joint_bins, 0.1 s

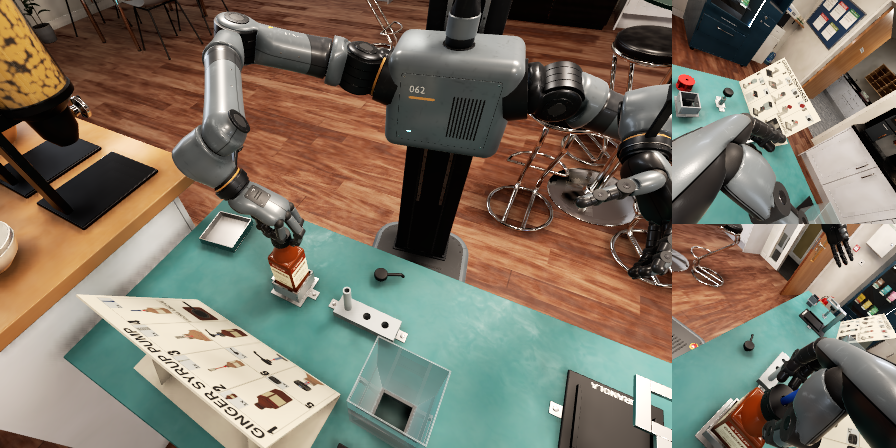R joints 95 92 -90 106 141 -68 -67, 508 -263 971, 1 -1 -100, -1 100 -1, 49, tips 17 14 124, 26 79 125, 6 80 125, -13 40 67. L joints -12 68 45 138 -115 69 -54, 480 274 1128, 75 -61 -26, -53 -78 32, 96, tips 17 13 122, 29 -106 124, 6 -107 125, -18 -107 121. Torso joints 561. Base. Camera 886 31 1523, -60 -26 -76, -33 94 -6

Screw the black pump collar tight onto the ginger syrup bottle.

124 115 134 114 129 103 98 130 128 128 128 128 128 128 128 128 128 128 128 128 128 128 128 128 128 128 128 255 128 128 128 128 128 128 128 128 128 128 128 128 128 128 128 128
